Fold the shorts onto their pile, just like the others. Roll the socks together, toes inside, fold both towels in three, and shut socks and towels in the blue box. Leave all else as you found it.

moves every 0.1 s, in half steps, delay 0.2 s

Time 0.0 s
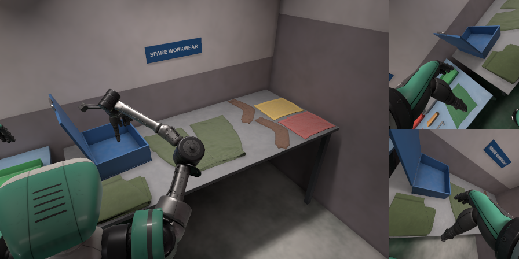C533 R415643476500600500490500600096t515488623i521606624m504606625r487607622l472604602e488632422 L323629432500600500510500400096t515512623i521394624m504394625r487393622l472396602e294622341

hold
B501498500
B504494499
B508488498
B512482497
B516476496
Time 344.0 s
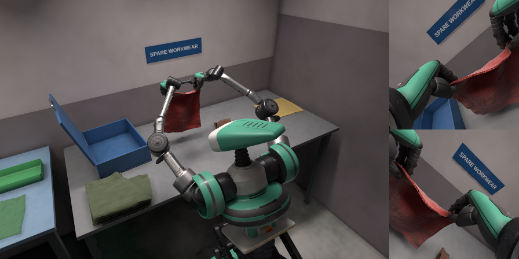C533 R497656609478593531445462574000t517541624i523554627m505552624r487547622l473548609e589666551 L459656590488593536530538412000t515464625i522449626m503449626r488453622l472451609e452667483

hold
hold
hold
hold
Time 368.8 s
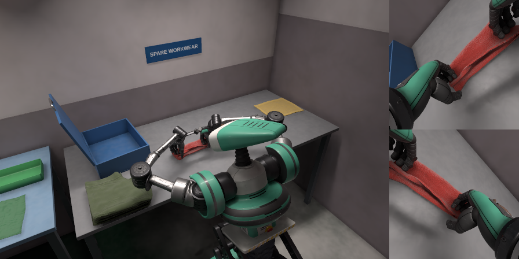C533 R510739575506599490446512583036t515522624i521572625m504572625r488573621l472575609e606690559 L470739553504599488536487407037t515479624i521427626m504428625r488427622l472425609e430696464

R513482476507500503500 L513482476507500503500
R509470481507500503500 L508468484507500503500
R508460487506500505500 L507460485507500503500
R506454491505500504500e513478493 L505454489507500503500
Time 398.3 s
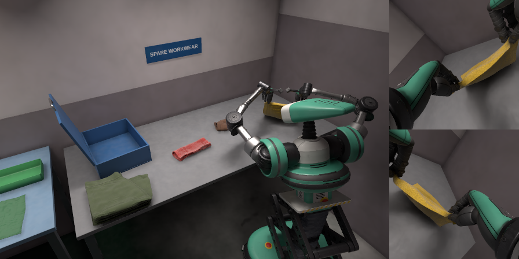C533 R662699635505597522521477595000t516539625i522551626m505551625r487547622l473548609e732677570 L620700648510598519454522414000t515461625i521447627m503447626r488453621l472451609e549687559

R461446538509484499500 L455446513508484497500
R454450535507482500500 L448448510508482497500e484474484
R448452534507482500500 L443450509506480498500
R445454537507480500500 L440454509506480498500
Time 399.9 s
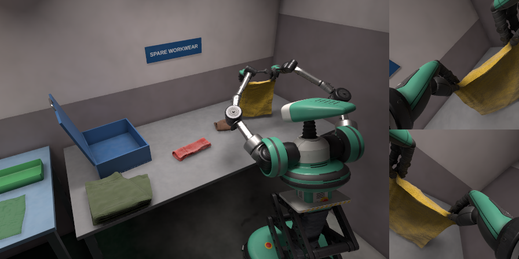C533 R624670669489593536472462588000t516539625i522551626m505551625r487547622l473548609e698669582 L580672661499593537503537407000t514461625i521447626m504447626r488453621l472451609e546674553

L496496501
hold
L500498497
hold
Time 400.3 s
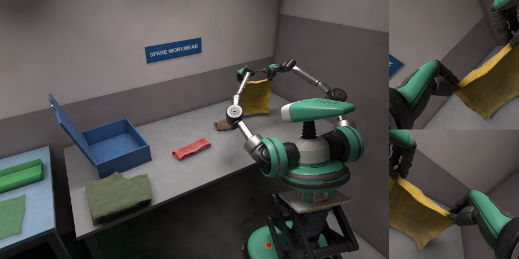C533 R622669671487593536470462587000t516539625i522551626m505551625r487547622l473548609e695670583 L579671662498593537504537407000t514461625i521447626m504447626r488453621l472451609e547674554

hold
hold
hold
hold
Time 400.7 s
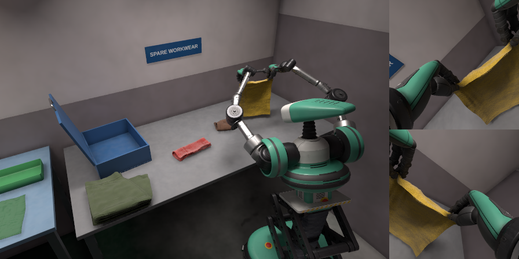C533 R622670671487593536470462587000t516539625i522551626m505551625r487547622l473548609e695670583 L579671662498593537504537407000t514461625i521447626m504447626r488453621l472451609e547674554

hold
hold
hold
hold
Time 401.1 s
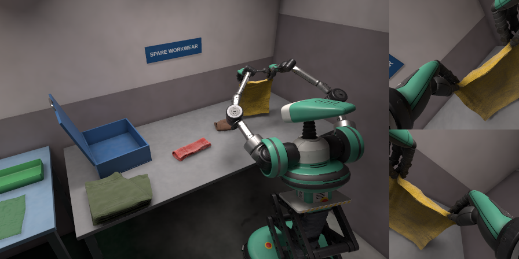C533 R622670671487593536470462587000t516539625i522551626m505551625r487547622l473548609e695670583 L579671662498593537504537407000t514461625i521447626m504447626r488453621l472451609e547674554

R500512497 L500510497498500501500
R502526496497500500500 L501522494497500500500
R504542492 L501536492496500501500
R503548488496500498500 L502544489494500499500
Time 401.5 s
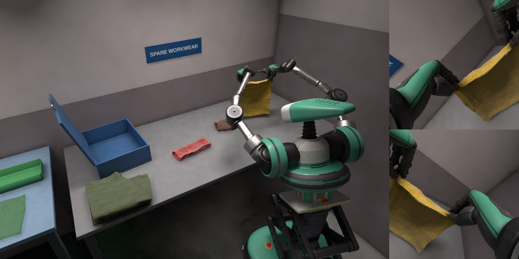C533 R622672671488593535470462588000t516539625i522551626m505551625r487547622l473548609e697671583 L579673662498593537504537407000t514461625i521447626m504447626r488453621l472451609e546675553

R505552479493500497500 L504550482494500499500
R507552473490500497500 L505548472492500499500
R508548463490500497500 L508548463490500500500
R509544454490500497500 L511544453490500500500e469508480
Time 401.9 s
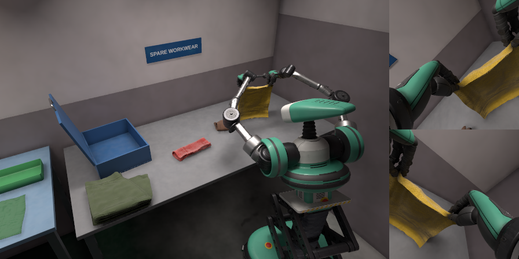C533 R624683667489594531470467589000t516539625i522551626m505551625r487547622l473548609e702674584 L580683658498594533504533406000t514461625i521447626m504447626r488453621l472451609e541679552

R512542445490500497500 L512542445490500500500
R513540439490500497500 L511540440490500500500
R511544440489500495500 L511542440489500498500
R511544443489500495500 L511542443489500498500
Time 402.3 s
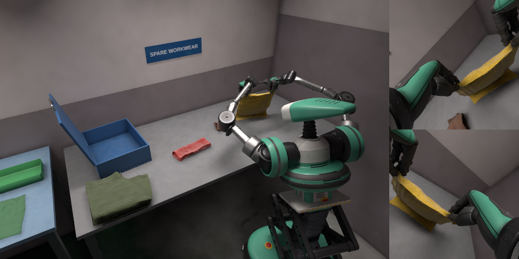C533 R626693655491596525469473591000t516539625i522551626m505551625r487547622l473548609e710676582 L582693646498597526505526404000t514461625i521447626m504447626r488453621l472451609e534681548

R510544446490500497500 L512542445490500500500
R510542446490500497500 L512542445490500500500
R512542447490500497500 L512542447490500500500e479506481
R510542449490500497500e525506490 L510542449490500500500
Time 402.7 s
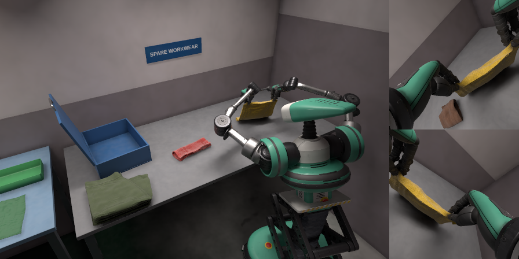C533 R628702643493598519469480593000t516539625i522551626m505551625r487547622l473548609e716678581 L585702634499598520505520402000t514461625i521447626m504447626r488453621l472451609e529685544

R510544449490498497500 L510544449490500500500
R510540449490498497500 L512542447490500500500
R510542446490500497500 L512540447490500500500
R510542446492500496500 L512542447490500500500e484504482
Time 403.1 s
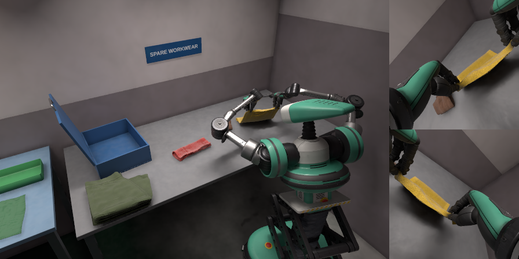C533 R630710634495599514468485594000t516539625i522551626m505551625r487547622l473548609e721680579 L587710625499599514505514401000t514461625i521447626m504447626r488453621l472451609e525687540

R510540451493500497500 L510540451492500499500e484506482
R509536457493500497500 L509536457493500500500
R507532465493500497500 L507530465493500500500
R504522475 L506522474
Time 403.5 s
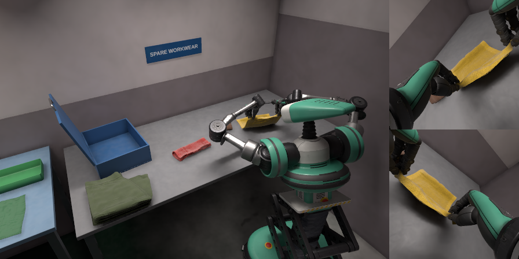C533 R632719623497600509468491594000t516539625i522551626m505551625r487547622l473548609e725682577 L589719614499600508505508400000t514461625i521447626m504447626r488453621l472451609e522689537

R502512486497500500500 L504510485
hold
hold
L500500500
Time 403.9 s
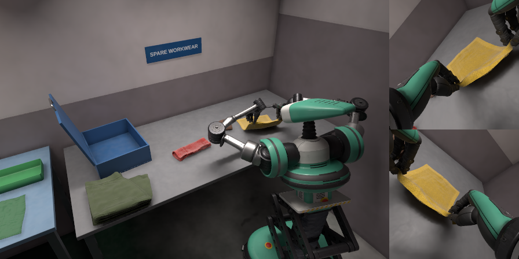C533 R633721621497600507468492594000t516539625i522551626m505551625r487547622l473548609e726683577 L590721612499600507505507400000t514461625i521447626m504447626r488453621l472451609e521690536

hold
R499500498499500498500 L499502498497500500500
R499508498496500498500 L497510500494500499500
R498518501493500497500 L497518502493500500500
R495526503489500498500 L496524505490500500500
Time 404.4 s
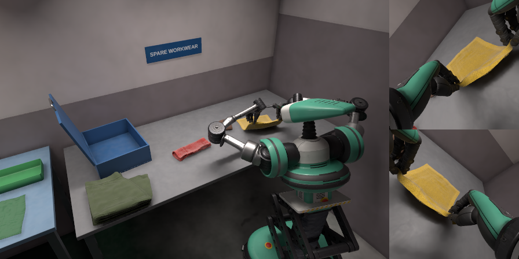C533 R633722620498600506468493595000t516539625i522551626m505551625r487547622l473548609e726683577 L589722611499600505505505400000t514461625i521447626m504447626r488453621l472451609e521690536

R495524506487500495500 L495524506487500499500
R494518512484500494500 L493520510484500499500
R494514516484500494500 L493514515482500498500
R492510520484500494500 L495510521480500500500
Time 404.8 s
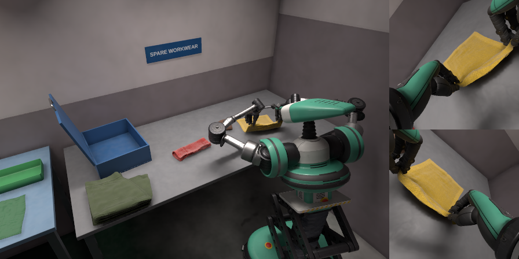C533 R632727622501600496468505595000t516539625i522551626m505551625r487547622l473548609e723684579 L588727613500600495505495400000t514461625i521447626m504447626r488453621l472451609e522692538

R492508523484500494500 L492508523481500501500
R490506524484500494500 L492508523483500500500
R492508523484500494500 L492508523483500500500
R493508522484500494500 L492508523482500498500
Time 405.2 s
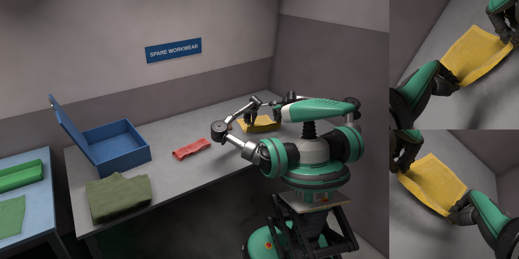C533 R630729626505599485468515594000t516539625i522551626m505551625r487547622l473548609e717684582 L587728616500599483505483402000t514461625i521447626m504447626r488453621l472451609e526692543

R493510522482500496500 L495510523482500498500e523494523
R492510523482500496500 L493510522483500500500
R492510523483500493500 L493510522483500500500
R492510523484500494500 L492510523483500500500
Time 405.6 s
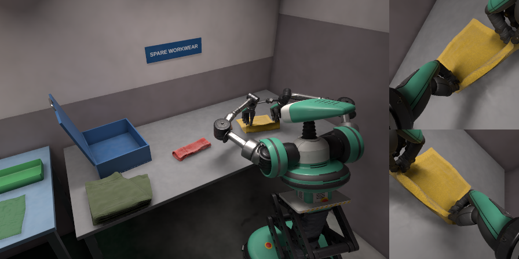C533 R629731630509595472469530590000t516539625i522551626m505551625r487547622l473548609e710686585 L585731621501595469505469405000t514461625i521447626m504447626r488453621l472451609e531691548

R493512522484500494500 L493514522483500500500
R495516523484500494500 L493516525483500500500
R493520525484500494500 L493520525483500500500
R493524525484500494500 L493524525484500499500
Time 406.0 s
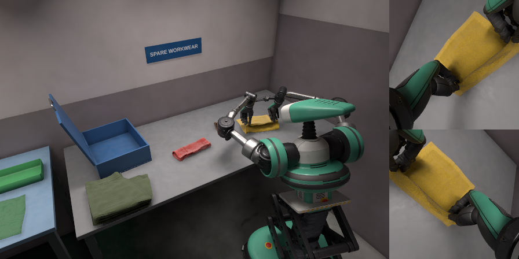C533 R627734635513591460471542586000t516539625i522551626m505551625r487547622l473548609e702687588 L584733626502590457505457410000t514461625i521447626m504447626r488453621l472451609e537692553

R495524523487500495500 L495526523486500500500
R494522519490500497500 L496524518487500499500
R498518514493500497500 L497518512
L497508507497500500500
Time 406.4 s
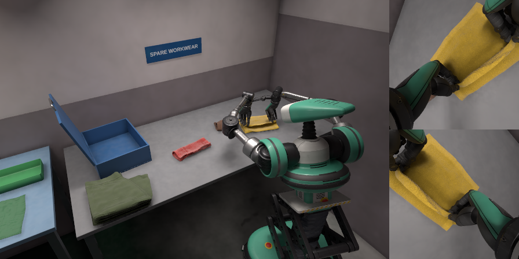C533 R626738639516587453472550582000t516539625i522551626m505551625r487547622l473548609e693690589 L583738630502586449504449414000t514461625i521447626m504447626r488453621l472451609e544694558

R500502500
hold
hold
R500500500 L499500498
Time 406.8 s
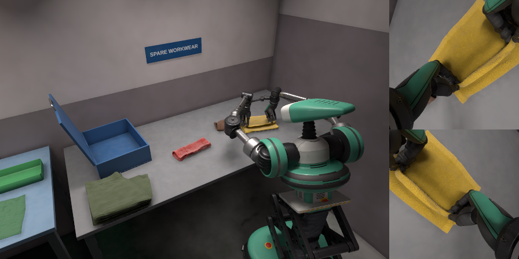C533 R626739639516586451472551581000t516539625i522551626m505551625r487547622l473548609e691691590 L583739630502585448504448415000t514461625i521447626m504447626r488453621l472451609e545695559

L500502500
R498502501503500500500 L500502500503500500500
R500502500506500501500 L500502500506500501500
R501502502506500501500 L498502501506500501500
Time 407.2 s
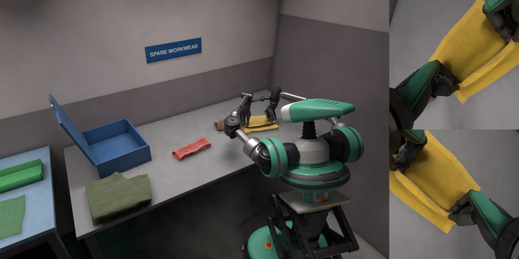C533 R626740640516587453472550582000t516539625i522551626m505551625r487547622l473548609e691691590 L583739631502586449504449414000t514461625i521447626m504447626r488453621l472451609e545695559

R501502502506500501500 L500502500504500499500
R501502502504500502500 L500502500504500499500
R500502500504500502500 L500504500506500501500
R500502500504500502500 L500504500506500501500
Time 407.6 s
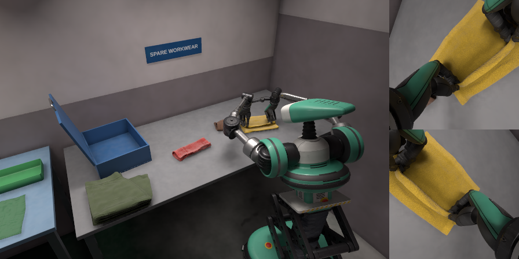C533 R626740640515588455472547583000t516539625i522551626m505551625r487547622l473548609e693691589 L583740631502588452504452413000t514461625i521447626m504447626r488453621l472451609e543695558

R500502500506500501500 L500502500504500499500
R500502500 L498502501504500499500
R500500500503500500500
hold
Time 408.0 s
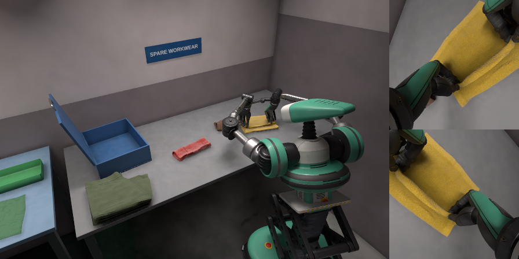C533 R626741640514590458471544585000t516539625i522551626m505551625r487547622l473548609e695691589 L583741631502589455504455411000t514461625i521447626m504447626r488453621l472451609e542696557

hold
R502500499507500503500t503534483m500492496r500501500l500501500 L499498498506500501500
R502498499512500503500t501523489i498489495m500499498r499507501l499506501 L499498498513500501500t503476489i499512495m500503497r499493501l498494501
R502498499513500505500t499500498i499507500m499511500r499516501l496517502e525490494 L500496497516500501500t501500498i500494500m500490500r499484501l498484501
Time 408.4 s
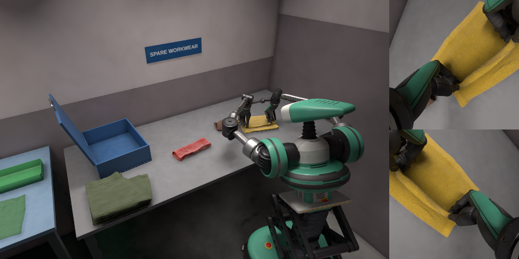C533 R626741640513591461471541586000t516539625i522552626m504551625r487547622l473549609e696691589 L583741631502591458505458410000t514461625i521447626m504447626r487453621l472451609e541696556

R502496499513500505500t499483499i499517499m500516500r499526502l499526500 L502496499516500501500t501517499i499482499m500481500r499475502l500478501
R502496499513500505500t500479500i500520499m500520500r500517500l501519499 L499498498516500501500t501521499i499482499m500485499r500484500l502480499
R500498500515502504500t500481500i500517499m500514500r501508498 L500500497514500500500t500519500i499484498m500488499r501492499
R499498498515500504500t500493500i500507499m500507500r501504498l501503499 L500498500514500500500t500507500i500493500m500495500r501495499
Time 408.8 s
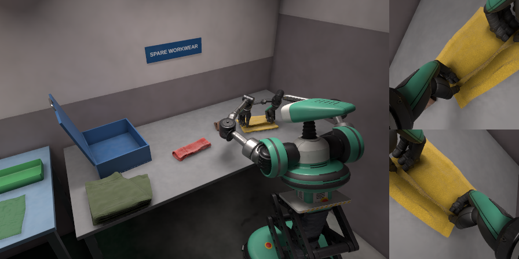C533 R626741641510595470469532590031t515524624i521570625m504570625r487571623l472574610e701689588 L582741632501595468505468405032t515477624i521430626m504430625r487430622l472427610e537696553

R499498498513500505500i500501500 L500498500514500500500i500498500e482494486
R502498499511500505500 L502498499513502501500
R502498499508500504500 L500498497510500500500i500501500
R500498503510500503500 L500498500508500501500
